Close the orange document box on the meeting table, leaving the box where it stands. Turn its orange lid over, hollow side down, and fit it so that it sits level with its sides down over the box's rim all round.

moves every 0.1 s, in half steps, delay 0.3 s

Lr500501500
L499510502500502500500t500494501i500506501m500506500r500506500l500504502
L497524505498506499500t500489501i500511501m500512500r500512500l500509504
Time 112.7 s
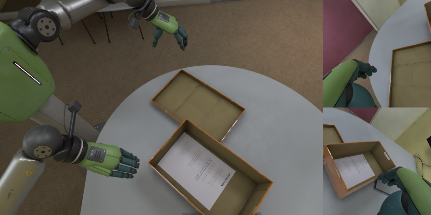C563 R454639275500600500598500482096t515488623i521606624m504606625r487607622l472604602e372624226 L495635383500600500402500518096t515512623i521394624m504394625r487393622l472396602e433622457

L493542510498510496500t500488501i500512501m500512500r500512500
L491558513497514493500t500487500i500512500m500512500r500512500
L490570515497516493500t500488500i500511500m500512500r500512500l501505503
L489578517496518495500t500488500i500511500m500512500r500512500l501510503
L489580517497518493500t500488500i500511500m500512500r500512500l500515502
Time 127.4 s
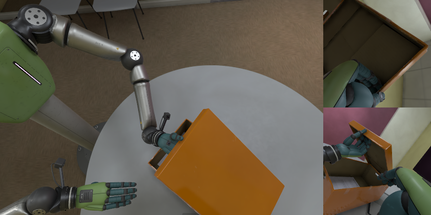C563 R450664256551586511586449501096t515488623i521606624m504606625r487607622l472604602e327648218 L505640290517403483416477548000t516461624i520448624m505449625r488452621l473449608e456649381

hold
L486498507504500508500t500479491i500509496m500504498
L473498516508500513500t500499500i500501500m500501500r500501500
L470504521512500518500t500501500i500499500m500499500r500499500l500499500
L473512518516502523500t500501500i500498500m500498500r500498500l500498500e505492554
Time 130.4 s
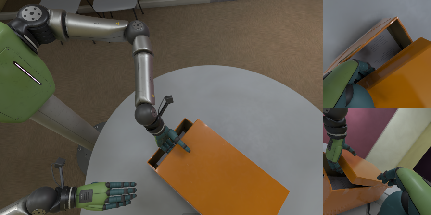C563 R450664256551586510586449501096t515488623i521606624m504606625r487607622l472604602e327648218 L505678290571538440528408474070t515496625i521411625m504411625r487410622l472408608e466625392

L494502506516500520500
L488494511516500515500
L489484509514498514500
L491464511513488516500
L492446512515476517500
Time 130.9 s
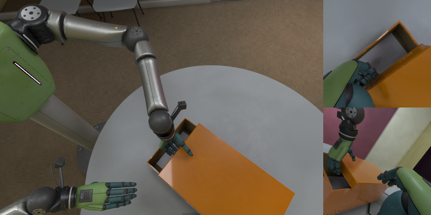C563 R450664256551586510586449501096t515488623i521606624m504606625r487607622l472604602e327648218 L505682291557564449548423458070t515496625i521411625m504411625r487410622l473409608e466622381

L491440513509468511500e504464483
L490444515504466505500
R500500500 L494468513502478501500
L498490503
hold
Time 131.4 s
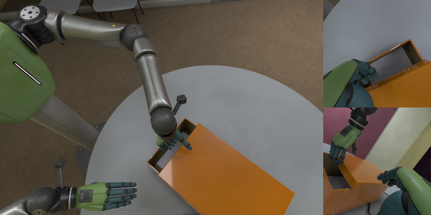C563 R450664256551586511586449501096t515488623i521606624m504606625r487607622l472604602e327648218 L502670294556576467565435461070t515496625i521411625m504411625r487410622l473409608e467616376

L500500500
hold
hold
L500502500
hold
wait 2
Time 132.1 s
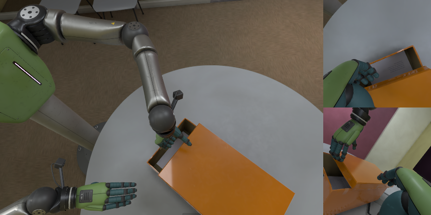C563 R450664256551586511586449501096t515488623i521606624m504606625r487607622l472604602e327648218 L502667296558576471567435464070t515496625i521411625m504411625r487410622l473409608e467614377

L504500501498494503500t500506500i500494500m500494500r500494500l500495498
L509502501494488506500t500512500i500488500m500488500r500488500l500492496
L512502503491482511500t500515498i500488500m500484500r500484500l500489495
L516500505488478514500m500489500
L517500507489474517500i500495499l499493496
L517502507488470518500
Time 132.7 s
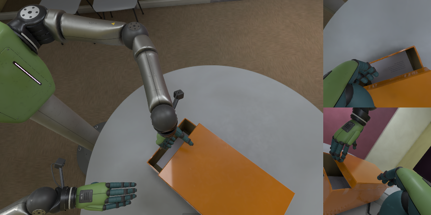C563 R450664256551586511586449501096t515488623i521606624m504606625r487607622l472604602e327648218 L503668296558577472570436469083t515503625i521404625m504404626r487404622l473405607e467614377

L518502505486470517500
L522502507486470517500
L519502508487472516500
L517502507486472517500
L517502507486472517500
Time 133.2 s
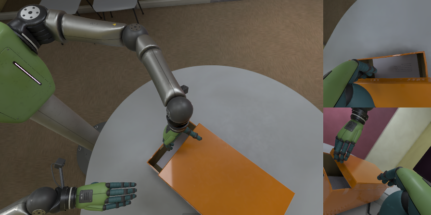C563 R450664256551586511586449501096t515488623i521606624m504606625r487607622l472604602e327648218 L507668298552582477584446495096t515512623i521395625m504394626r487393622l473399604e467617378

L520502506486470517500
L520502506486470517500
L520504506488470518500
L520502506489472517500e500502507
L518502505487472516500
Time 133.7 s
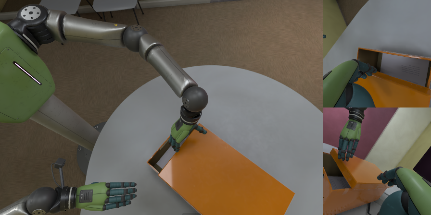C563 R450664256551586511586449501096t515488623i521606624m504606625r487607622l472604602e327648218 L512669299544587479589462526096t515512623i521395624m504394626r487393622l473399604e466620380

L519502508486472517500
L521504509486470517500
L519504508486470517500
L519502508486470517500
L519502508486470517500
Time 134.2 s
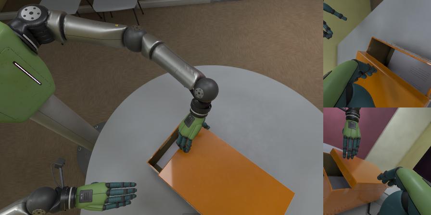C563 R450664256551586511586449501096t515488623i521606624m504606625r487607622l472604602e327648218 L517670301534592479583481553096t515512623i521395624m504394626r487393622l473399604e466622381

L520504506486472517500
L520504506486472517500
L517504507489470517500
L519504508489470517500
R503500499 L521504509486470517500
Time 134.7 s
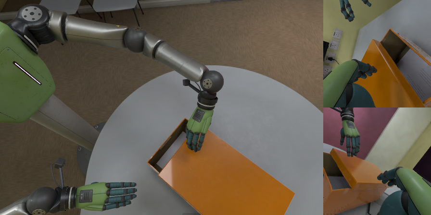C563 R450664256551586511586449501096t515488623i521606624m504606625r487607622l472604602e327648218 L522670303525594476566502575096t515512623i521395624m504394626r487393622l473398604e466625384

R514504500 L519506508486472517500
R529508500 L520504506486470517500e497510519
R546512499500498500500 L520504506486470517500
R560518499 L519506508486470517500
R568520499 L517506507487472516500
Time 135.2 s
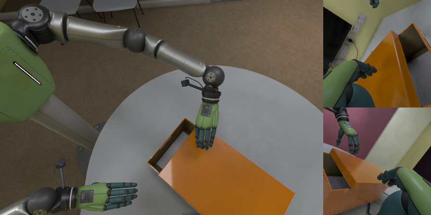C563 R451664256551586510586449501096t515488623i521606624m504606625r487607622l472604602e328648219 L527671305517594470541521589096t515512623i521395624m504394626r487393622l473398604e465629388

R571520501 L517506507487472516500
R575520502 L520506506486470517500
R573522502 L520508506488470518500
R574522504498498499500 L518506505486470517500
R573522505 L517508504486472517500
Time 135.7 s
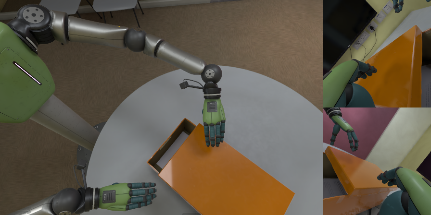C563 R468669256551586511586449502096t515488623i521606624m504606625r487607622l472604602e343650223 L532673306511592462510537592096t515512623i521395624m504394626r487393622l473398603e463633393

R567524508 L513510502487474516500
R557522509 L510510499490476512500
R543518511 L504510498492480512500
R530514513500500500500 L499506497494486508500
R514508507 L497504498e499500509
